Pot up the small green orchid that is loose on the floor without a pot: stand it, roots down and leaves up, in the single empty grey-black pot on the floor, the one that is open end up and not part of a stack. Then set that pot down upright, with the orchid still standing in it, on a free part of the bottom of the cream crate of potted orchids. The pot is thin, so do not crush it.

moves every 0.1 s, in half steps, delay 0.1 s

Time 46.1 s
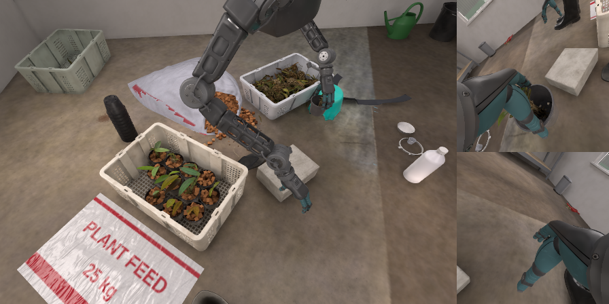C552 R564711358500600501575501434096t515488623i521606624m504606625r487607622e476622410 L622703493500600500485500599095t515510624i521400626m504400625r488405621e582609584

B490488462
B488486457
B486484451
B485481446
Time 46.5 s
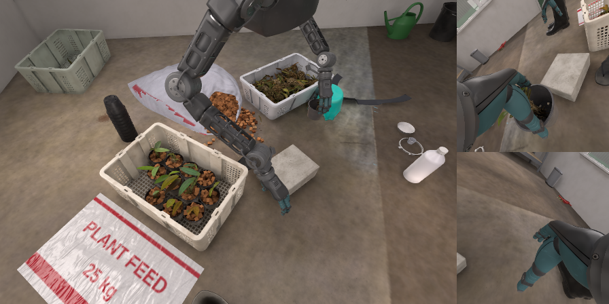C552 R544711357500600501567500426096t515488623i521606624m504606625r487607622e463621418 L616703485500600500496500600095t515510624i521400626m504400625r488405621e586609580

B484477441
B483474437
B483471433
B482467429
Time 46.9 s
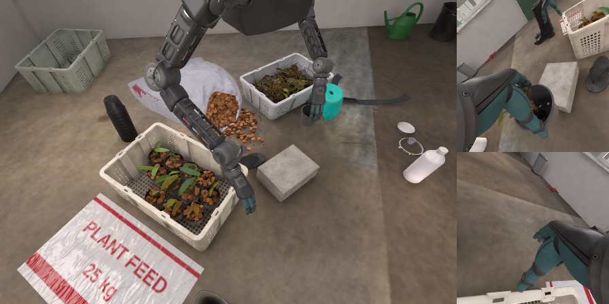C552 R512711358500600501554501416096t515488623i521606624m504606625r487607622e442621432 L604703472500600500513500599095t515510624i521400626m504400625r488405621e590609572

B482463425
B483459421
Lt501496501m500502500 B485455418
B486451416
